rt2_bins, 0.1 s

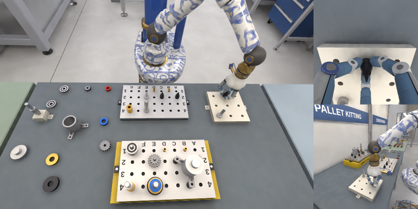R 369 364 900, 0 -1 -100, 50 87 -1, 16, tips 0 -15 147, 15 9 147, -14 8 146. Base. Camera 820 -50 1525, -53 6 -85, 3 100 5

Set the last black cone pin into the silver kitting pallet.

0 129 127 135 128 128 128 253 128 128 128 128 128 128 128 128 128 128 128 128
